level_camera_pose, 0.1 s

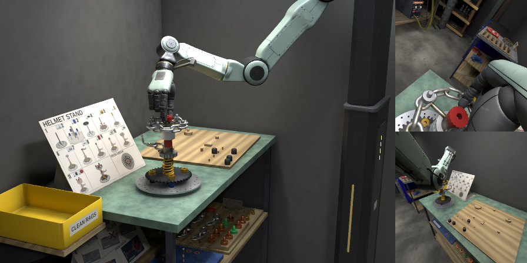R -109 500 1971, 8 100 -6, -29 -3 -96, 23, tips 20 27 149, 20 86 150, 8 52 89, -13 49 80. Camera 763, 0 27 96, 100 0 0
R473625743508600494471497404023t500500500i500500500m500500500r500500500

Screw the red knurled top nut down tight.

R473625743509600497503497400023t500501500i500499500m501501501
